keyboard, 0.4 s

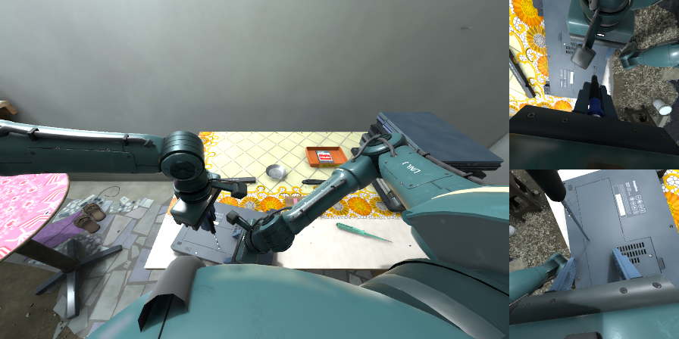R -67 534 201, -55 82 15, 26 -1 97, 66. L -112 384 207, 0 100 1, -32 0 -95, 17. Base. Head -20 45. Camera 573, 0 71 71, 100 0 0

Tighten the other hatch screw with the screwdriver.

L> d1 w1 e26 x17
